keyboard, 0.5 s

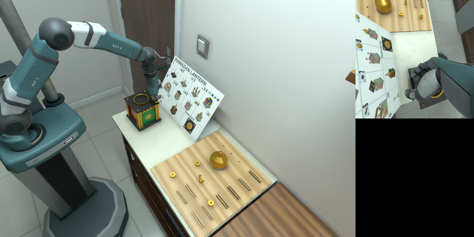R -75 736 877, 23 75 62, -18 66 -73, 36, tips 15 22 124, 24 73 125, 6 73 125. Base. Camera 943, 2 73 68, 100 -3 0

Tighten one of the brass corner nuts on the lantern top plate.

> a6 f6 s7 k3 q48 l14 x3 thumb 0 1 0 index 0 -1 0
